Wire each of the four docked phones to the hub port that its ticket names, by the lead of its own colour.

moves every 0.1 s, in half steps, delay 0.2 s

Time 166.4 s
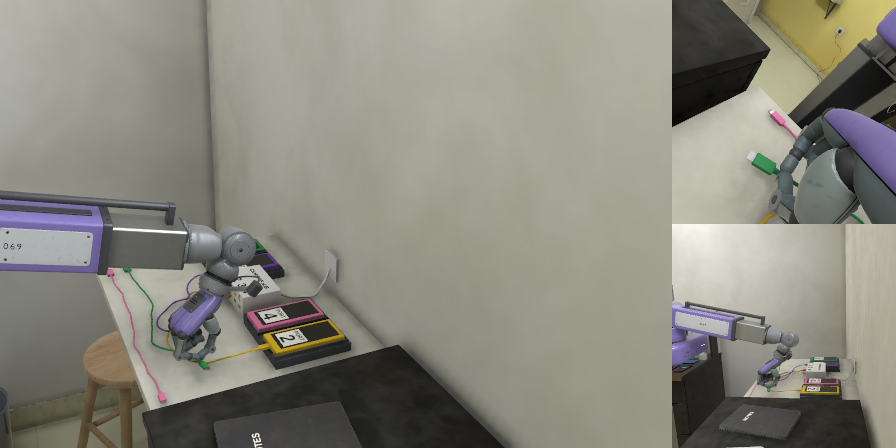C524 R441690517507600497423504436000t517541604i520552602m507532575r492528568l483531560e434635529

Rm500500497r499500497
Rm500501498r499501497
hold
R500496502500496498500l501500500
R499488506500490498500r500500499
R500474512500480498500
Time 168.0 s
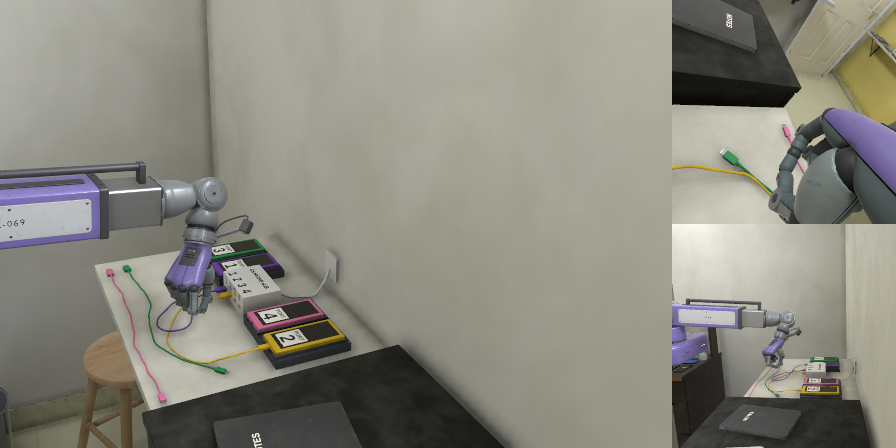C524 R441673530510599502469505405000t518542603i521552602m507533570r492529564l483531557e420619543

R498498498
R500500498500500500500t502508495i501493495m500499499r500500498l500500499
R503508492502502500500t502505497i501497497m500500501r499500500l500500501
R508520485504504503500t501497499i500505500m500500503r499500503l501499505
R512530476506506503500t500490502i499512503m500501512r499501509l500501510
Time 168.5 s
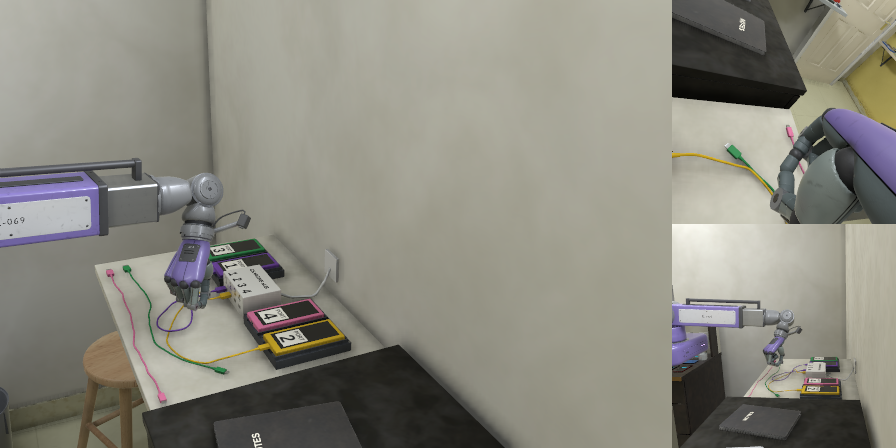C524 R441672533509599504477506403000t517542603i520551601m507532570r492529563l483531556e418618545

R513536472506506503500t499488502i498513504m500502513l500501510
R513538470506508503500t500491502i498509503m499502511r500501505
R515538472508508503500t500496500m499503508r500501503
R515540472508508503500r500501503l500501502
R513538472508506503500m500501502r500501503l500501502
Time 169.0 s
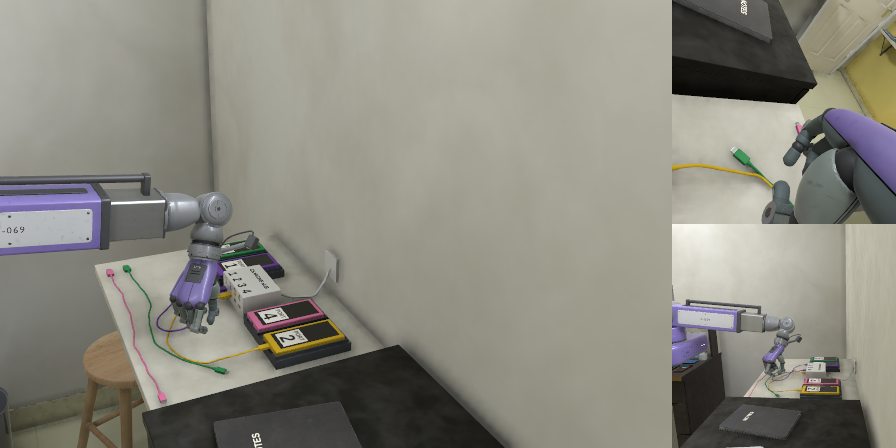C524 R444681527507599508471509405003t517531605i519565605m506534583r492530573l482531566e423624539

R512534474506506503500m500501501r500501503l500501502
R510530475506506503500l500501502
R507520483l501501503
hold
R500502498
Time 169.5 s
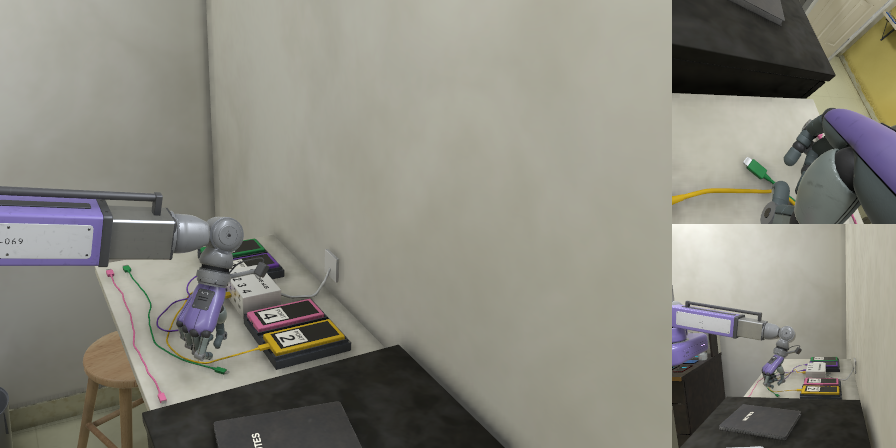C524 R447690521505599513466514407004t517531604i519565605m506536587r492531577l482532569e429631531

Rl500500501
Rt500501500
R503500496
R511508494500502500500
R516520490
R513528492
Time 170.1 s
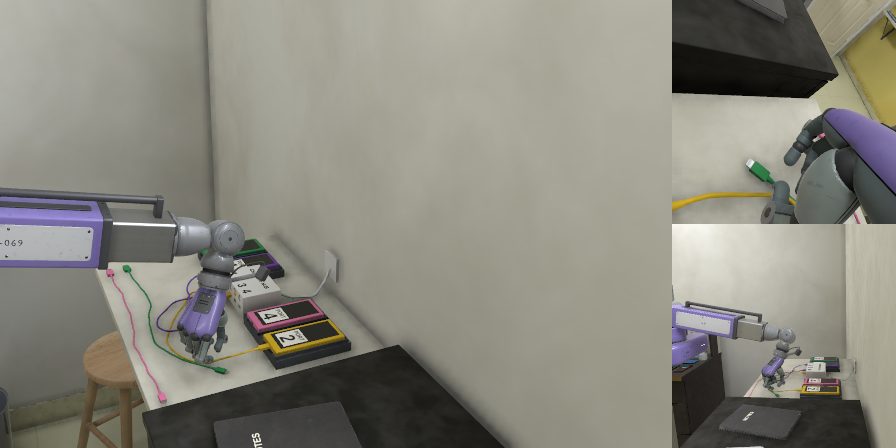C524 R448691520505599513466514407004t517531604i519565605m506536587r492531578l482532570e429632530

R507530495
R500524498
R498518498
R500512498
R500512500i499499501
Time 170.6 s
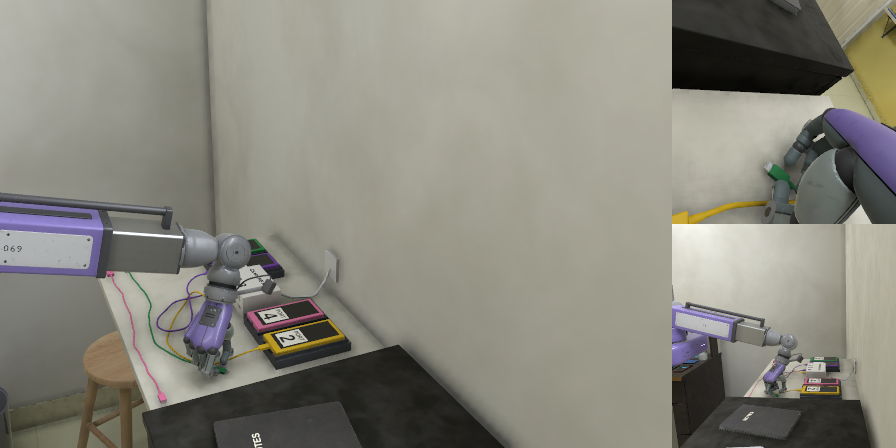C524 R451697519505599513465514407004t517532604i519565605m506536587r492531578l482532571e432638530

Ri499501502
Rt500503500i500498502
R502510502t500505500i500497502
hold
Rt500504500i500498502
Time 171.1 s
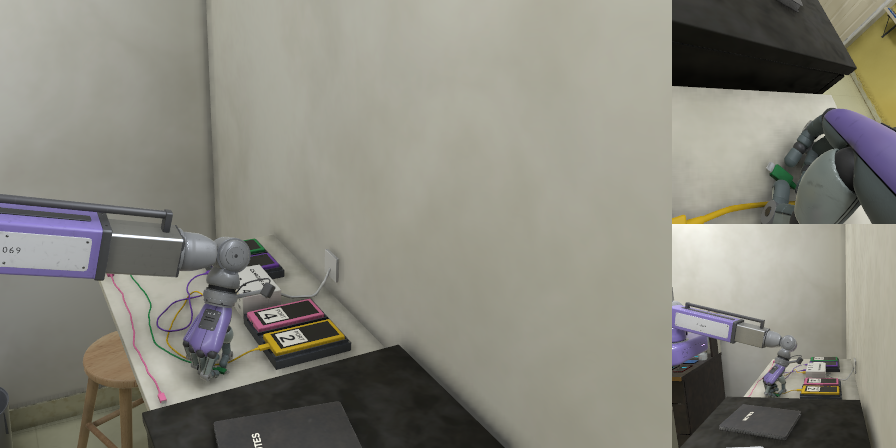C524 R450698519505599513465513407002t517532604i519563603m506536587r492531578l482532571e432639529

Rt500500499i500500502m500500499
Rt500504497i500497500m500499497r500499497l501499498
Rt501507495i501494498m500498496r500499496l502499496
Rt501508496m500498496r500499496
Rt501508497i501494499m500498496r500499496l502499496
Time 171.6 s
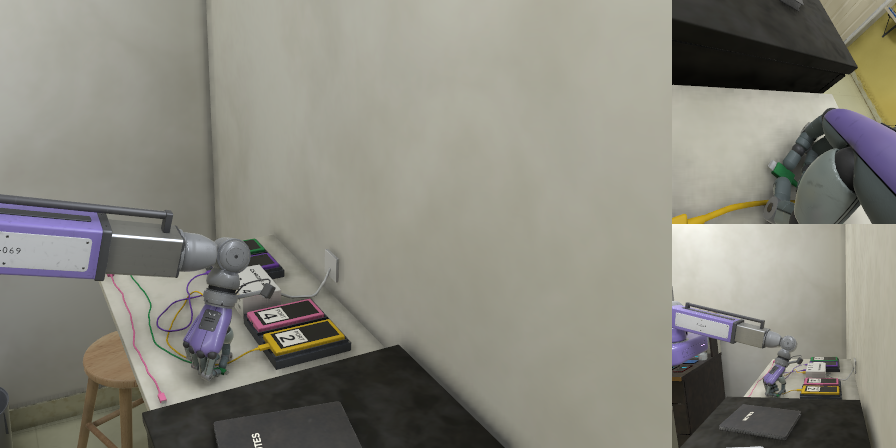C524 R450699519505599513465514407000t517535604i519558601m506536585r492531577l482532570e432639530

Rm501498496r500499496l501499496
Rm501499496r500499496l501499496
Rt501508496i501494498m500499496r500499496l501499496
R500508502m500499496r500499496l501500496
Rm500499496r500499496
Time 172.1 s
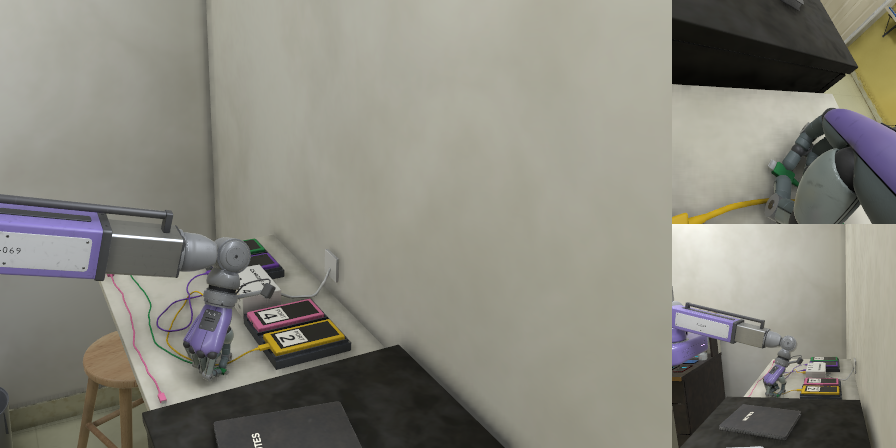C524 R450699519505599513465514407000t518537604i519558602m507533579r492529571l483530562e432639530

Rm500499496r500499496
Rm500499496r500499496l500501498
hold
Rm500500497r500500497
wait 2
R500498500i501493498m500501498r499501498
R500488500
